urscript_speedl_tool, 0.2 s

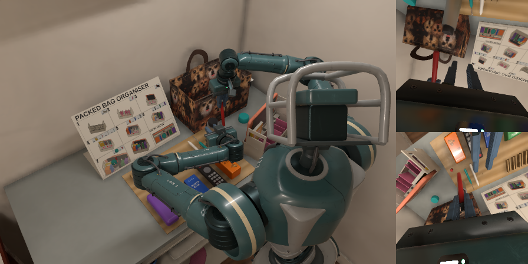R 97 800 936, -5 100 7, -91 -2 -42, 12. L 57 868 866, -34 37 87, -93 3 -37, 24. Base. Camera 1102, 0 72 70, 100 -1 0

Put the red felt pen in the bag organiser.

speedl(in_tool([0.010, -0.267, -0.004, -0.13, -0.37, -0.56]), a=5) # right
rq_move(255) # right
speedl(in_tool([0.136, 0.022, 0.149, -0.29, 1.14, -0.24]), a=5) # left
rq_move(200) # left
set_base([0.000, 0.000, 0.00])
